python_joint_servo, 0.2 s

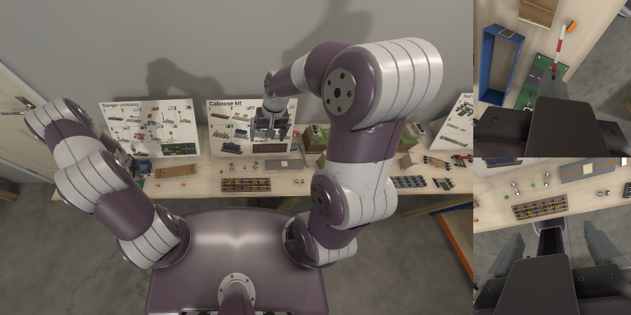R joints -14 16 4 115 0 46 13, 399 -106 328, 0 0 -100, 0 -100 0, 94. L joints 42 42 30 89 -9 20 -107, 343 456 91, -5 3 -100, -96 -29 3, 3. Torso joints 852. Base. Head 0 60. Camera 9 2 861, 50 0 -87, 0 -100 0
right.servo_j([-0.236, 0.276, 0.067, 2.001, 0.001, 0.798, 0.235])
right.gripper.move(0.094)
left.servo_j([0.726, 0.737, 0.518, 1.550, -0.155, 0.352, -1.860])
left.gripper.move(0.003)
torso.move(0.852)
base.move(0.000, 0.000, 0.000)
head.move(0.001, 1.051)

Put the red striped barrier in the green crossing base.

right.servo_j([-0.236, 0.276, 0.067, 2.000, -0.001, 0.799, 0.236])
left.servo_j([0.822, 0.830, 0.444, 1.447, -0.119, 0.430, -2.160])
left.gripper.move(0.000)
head.move(0.003, 1.048)
